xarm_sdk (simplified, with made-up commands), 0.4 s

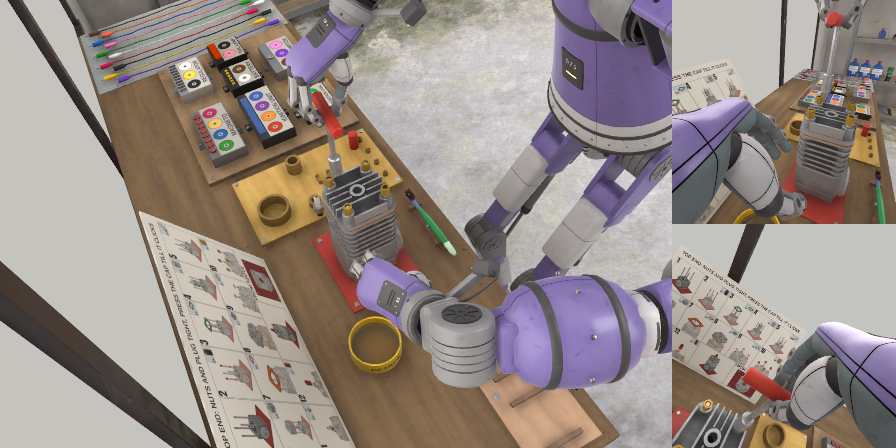R 487 -25 363, 3 0 -100, 100 -3 3, 11, tips 15 32 124, 23 59 125, 6 58 125, -10 41 57. L 488 178 213, -40 -48 -78, -64 76 -13, 49, tips 15 -15 124, 24 -78 126, 6 -79 125, -10 -41 66. Base. Camera 678 537 891, -18 -57 -80, -89 43 -11
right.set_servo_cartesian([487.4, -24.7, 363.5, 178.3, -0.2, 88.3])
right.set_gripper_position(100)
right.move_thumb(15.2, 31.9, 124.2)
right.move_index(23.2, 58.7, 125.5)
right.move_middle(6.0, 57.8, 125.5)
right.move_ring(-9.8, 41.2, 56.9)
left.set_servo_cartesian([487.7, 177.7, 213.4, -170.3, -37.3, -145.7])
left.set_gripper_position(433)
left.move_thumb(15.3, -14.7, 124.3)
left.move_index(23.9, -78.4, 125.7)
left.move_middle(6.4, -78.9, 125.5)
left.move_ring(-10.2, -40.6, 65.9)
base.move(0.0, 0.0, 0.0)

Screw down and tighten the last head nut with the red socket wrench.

right.set_servo_cartesian([441.6, 22.3, 367.9, 178.3, -0.3, 62.7])
right.set_gripper_position(0)
right.move_thumb(16.4, 49.3, 118.4)
right.move_index(21.8, 50.0, 122.5)
right.move_middle(5.5, 48.4, 121.4)
right.move_ring(-9.8, 42.7, 55.6)
left.set_servo_cartesian([487.7, 178.4, 213.4, -170.3, -37.3, -145.7])
left.set_gripper_position(432)
left.move_thumb(15.3, -14.2, 124.3)
left.move_middle(6.4, -78.9, 125.6)
left.move_ring(-10.2, -40.8, 65.3)
base.move(-0.1, -0.1, 0.0)
